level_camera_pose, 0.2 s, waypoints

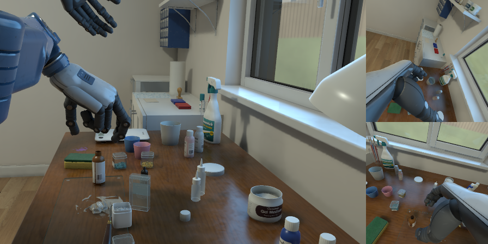R -220 228 840, -9 93 37, 100 9 3, 85, tips 21 13 177, 34 120 179, 9 119 178, -14 57 93, -31 56 84. L -224 -88 1093, 81 58 -2, 27 -41 -87, 136, tips 21 15 175, 30 -148 177, 6 -149 178, -18 -150 173, -40 -147 146. Camera 397, 1 23 97, 100 -4 0
R445557460491593537600509503085t500500500i500500500m500500500r500500500l500500500 L444478523581558498527459413136t500500500i500500500m500500500r500500500l500500500

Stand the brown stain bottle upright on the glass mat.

done
